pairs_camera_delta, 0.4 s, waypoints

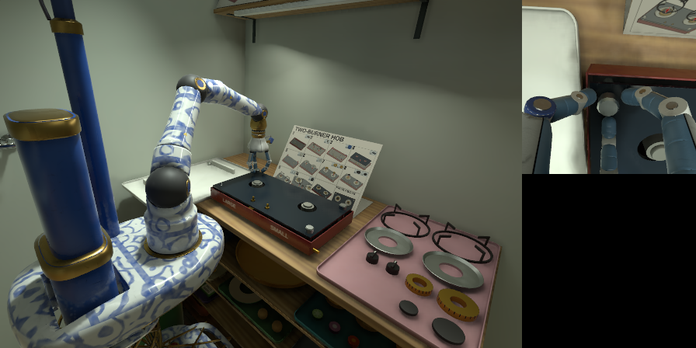R -16 -23 1190, -3 92 39, 33 38 -87, 34, tips 0 -25 146, 21 13 146, -22 13 146. Base. Camera 527, 4 -92 -38

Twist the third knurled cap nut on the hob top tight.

position x=+0 y=-1 z=-1 rotation rx=+1.4 ry=-43.6 rz=-18.2 grip=+1 thumb thumb_x=+0 thumb_y=+0 thumb_z=+0 index index_x=+1 index_y=+0 index_z=+0 middle middle_x=+0 middle_y=+0 middle_z=+0 | base forward=+0 left=+0 turn_left=+0.0
